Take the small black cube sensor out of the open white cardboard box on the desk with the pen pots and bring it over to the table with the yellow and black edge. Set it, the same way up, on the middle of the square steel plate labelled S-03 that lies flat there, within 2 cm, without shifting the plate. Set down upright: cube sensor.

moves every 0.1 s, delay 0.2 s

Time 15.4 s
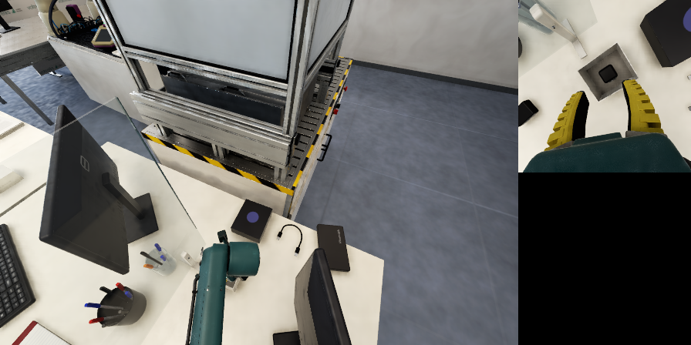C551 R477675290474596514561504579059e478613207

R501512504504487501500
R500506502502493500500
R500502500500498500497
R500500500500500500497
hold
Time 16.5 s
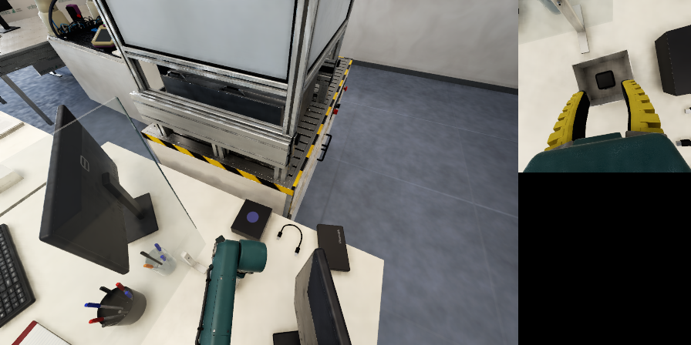C551 R476685293468594512537500593057e479615214

R492528503
R493525503
R495520502
R496515501
R496511501
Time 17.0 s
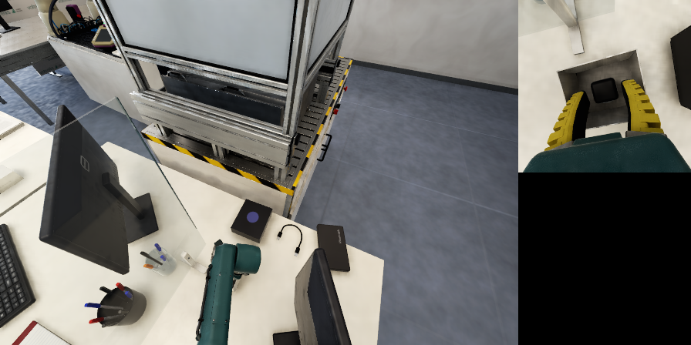C551 R473698295468594512537501593057e478617218

R497509501
hold
R500501500
hold
R500500500500500500463
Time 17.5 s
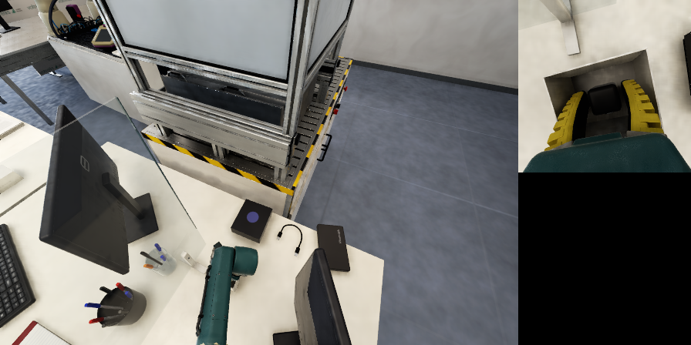C551 R471703295468594512537500593057e477618220

hold
hold
hold
hold
hold
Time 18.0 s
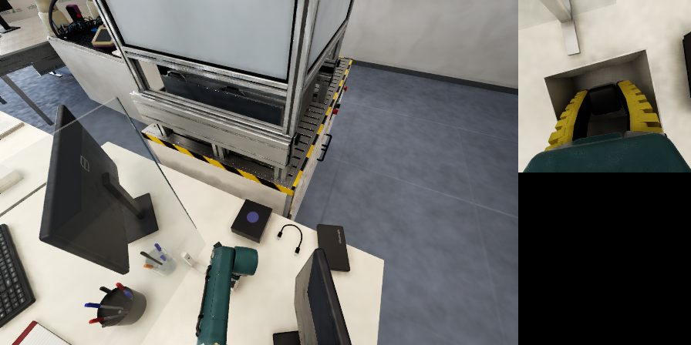C551 R471703295468594512537500593042e477618220

hold
hold
R500491500
R500480500
R500469501
R500462500500500500500
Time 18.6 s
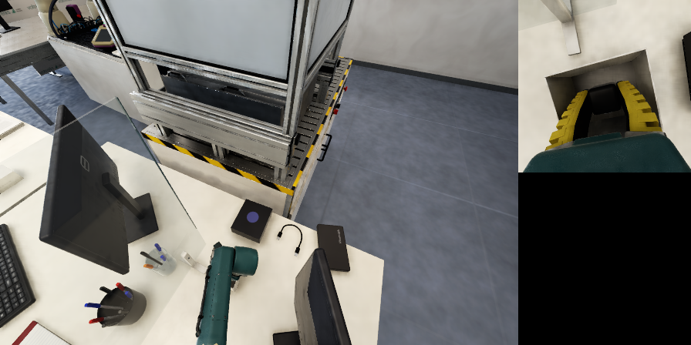C551 R471700295468594513537500593042e477617218

R501458500
R503458500
R507455501499501500500
R510452501499503500500
R512451501500503500500
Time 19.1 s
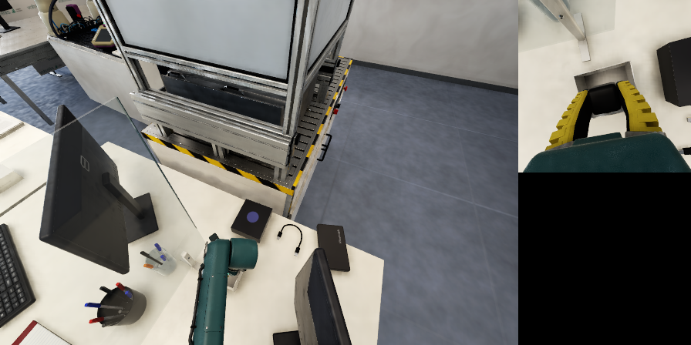C551 R472681295469594513538499593041e478615214

R513451500499502501500
R514450500499502501500
R513450501500503500500
R513451500499503500500
R513450500499503500500
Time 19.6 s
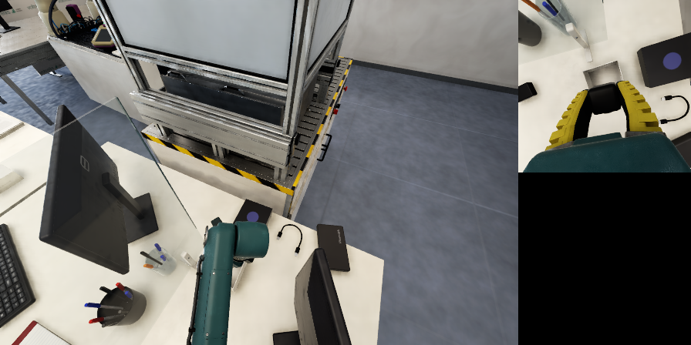C551 R478655295469594515542500591041e479608213

R514450501500503500500
R513451501500503500500
R511458501499502500500
R509468500499501500500
R505483500
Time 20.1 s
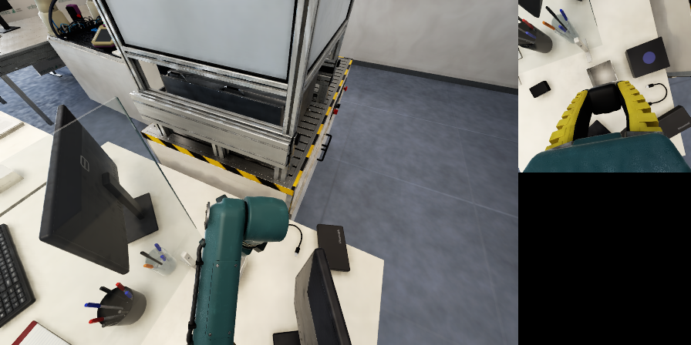C551 R485628295470594517548499588041e482600218

hold
R500499500
R500499500e499495496
Re500497498
hold
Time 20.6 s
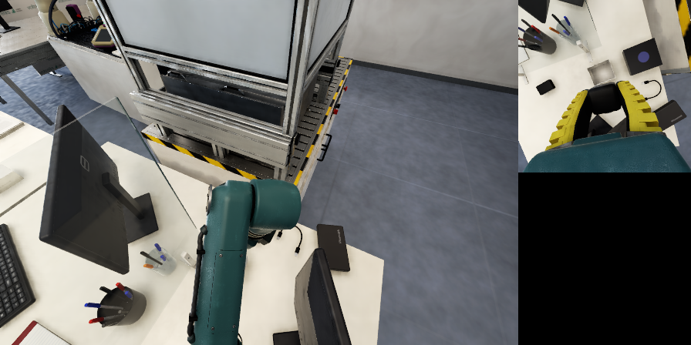C551 R488619295470594517549500587041e483595220

hold
R500496500e500495499
R500488500e500487499
R500481500e500480499
R500476500e500476499
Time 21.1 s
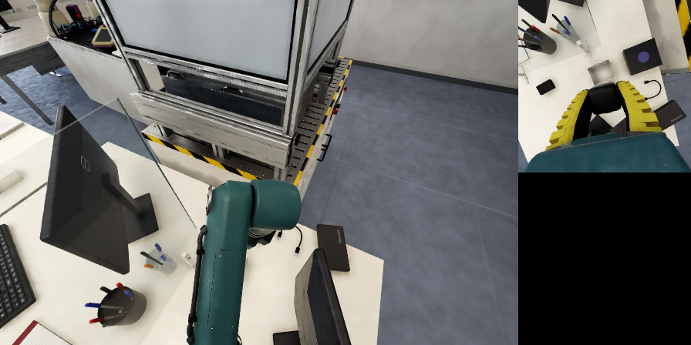C551 R488619295470594517549500587041e483594220

R500472500e500474501
R500471500e500474501
R500475500e500476501
R500478500e500479500
R500480500e500480500
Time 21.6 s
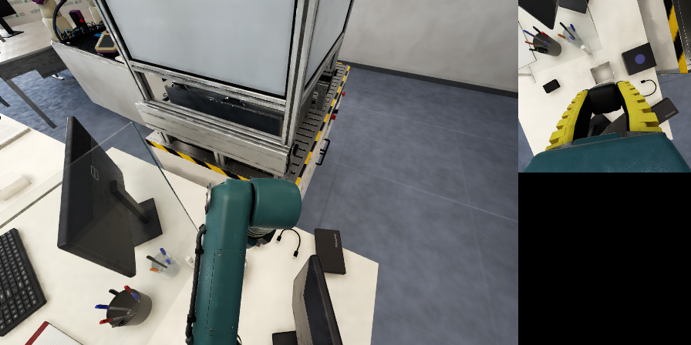C551 R488617295470594517549500587041e483592220

R500481500e500481499
R500486500e500483498
Re500490498
hold
R500500500
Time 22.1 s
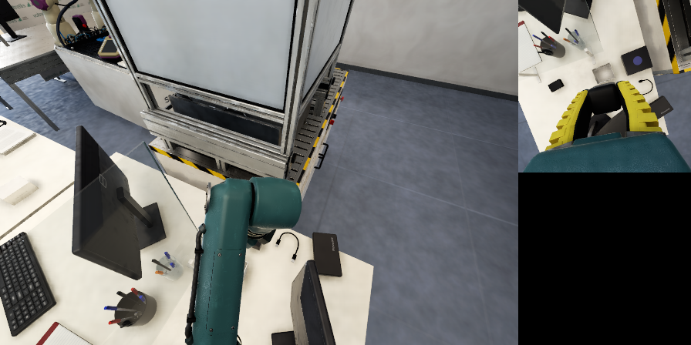C551 R488618295470594517549500587041e483594220

hold
hold
hold
B505500497
B514500492
